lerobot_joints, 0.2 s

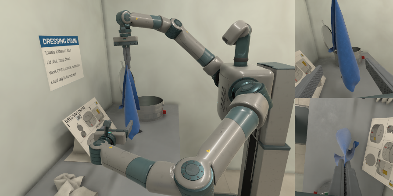R joints 137 8 -123 61 -40 96 -48, 646 -66 522, 0 0 -100, 100 -1 0, 2. L joints 61 52 -64 83 -20 64 -89, 646 177 280, -1 -100 -3, -100 1 0, 100. Torso joints 711. Base. Camera 389 971 667, 14 -94 -31, -99 -13 -4
{"right_j1.pos": 136.5, "right_j2.pos": 8.2, "right_j3.pos": -122.7, "right_j4.pos": 60.9, "right_j5.pos": -39.5, "right_j6.pos": 95.7, "right_j7.pos": -48.1, "right_grip.pos": 2, "left_j1.pos": 61.1, "left_j2.pos": 51.8, "left_j3.pos": -63.8, "left_j4.pos": 82.9, "left_j5.pos": -20.1, "left_j6.pos": 63.5, "left_j7.pos": -88.9, "left_grip.pos": 78, "t1.pos": 710.7, "forward.pos": 0.0, "left.pos": 0.0, "turn_left.pos": 0.0}

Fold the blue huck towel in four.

{"right_j1.pos": 136.6, "right_j2.pos": 8.4, "right_j3.pos": -122.7, "right_j4.pos": 61.1, "right_j5.pos": -39.6, "right_j6.pos": 95.7, "right_j7.pos": -48.3, "right_grip.pos": 0, "left_j1.pos": 61.2, "left_j2.pos": 51.6, "left_j3.pos": -63.8, "left_j4.pos": 83.0, "left_j5.pos": -20.3, "left_j6.pos": 63.2, "left_j7.pos": -88.8, "left_grip.pos": 78, "t1.pos": 710.7, "forward.pos": 0.0, "left.pos": 0.0, "turn_left.pos": 0.0}
